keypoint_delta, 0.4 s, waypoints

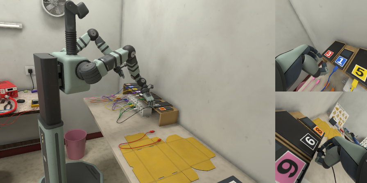R 144 544 1206, 19 98 1, 41 -7 -91, 2, tips 13 29 90, 15 49 93, 6 38 52, -9 37 46. L -89 445 1603, 49 87 6, 12 0 -99, 11, tips 14 -23 90, 15 -56 92, 5 -36 62, -8 -34 55. Base. Camera 647, 3 33 94, 100 -8 0

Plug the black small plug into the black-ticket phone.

R501500500497501505501501497t500500499i500501500m500500500r500500500 L500500500500500505501500496t500500500i500500500m500500500r500500500 B500500500
